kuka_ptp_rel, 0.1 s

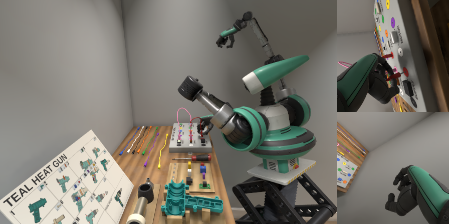R joints 160 18 -78 43 100 -102 -12, 478 -130 562, 32 -18 -93, 74 67 13, 12, tips 17 27 106, 17 66 108, 6 43 75, -10 40 66, -21 39 59. L joints 143 23 -119 132 84 -104 79, 387 159 69, -10 75 -66, -99 -3 12, 2, tips 18 -34 106, 18 -57 108, 6 -44 65, -10 -42 58, -22 -41 53. Torso joints 176. Base. Camera -456 918 536, 81 -52 -27, -55 -83 -5

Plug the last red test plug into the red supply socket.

R: GRIP(12.7)
L: PTP_REL {A1 -0.19, A2 -0.08, A3 -0.17, A4 0.00, A5 -0.21, A6 0.09, A7 0.18}
L: GRIP(0.0)
